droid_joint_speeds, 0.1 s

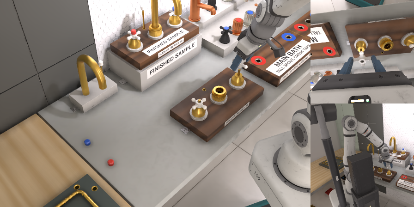R joints 95 2 139 20 26 -45, 60 -376 130, 12 -28 -95, 92 39 0, 57. Torso joints 433. Base. Camera 620 414 894, -22 -67 -71, -94 34 -3

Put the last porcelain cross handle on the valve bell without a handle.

[0.00, 0.03, -0.02, -0.01, 0.00, 0.01, 0.57, 0.000, 0.000, 0.000, 0.00]
